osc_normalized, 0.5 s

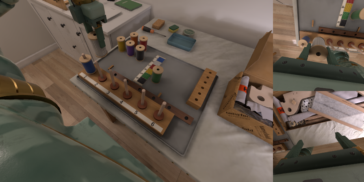R 537 -430 323, 0 0 -100, 0 -100 0, 110. L 408 380 228, -1 2 -100, -10 -99 -2, 50. Base. Head 36 57. Camera 194 42 463, 44 32 -84, 59 -80 0

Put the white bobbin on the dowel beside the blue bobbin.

[0.000, 0.000, 0.000, 0.000, 0.000, 0.000, -1.00, -0.092, 0.002, -0.010, 0.000, 0.000, 0.000, 0.28, 0.000, 0.000, 0.000, 0.000, 0.000]
